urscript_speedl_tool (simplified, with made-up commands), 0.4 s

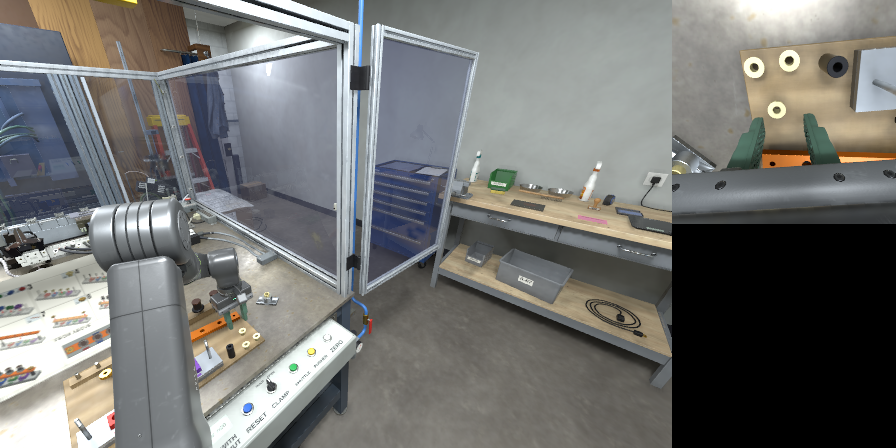R -319 629 610, 0 100 -1, -67 0 -74, 39. Base. Camera 707, 0 42 91, 100 0 0

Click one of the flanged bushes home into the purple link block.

speedl(in_tool([0.000, -0.019, 0.052, -0.02, -0.02, 0.00]), a=5)
rq_move(165)
set_base([0.000, 0.000, 0.000])
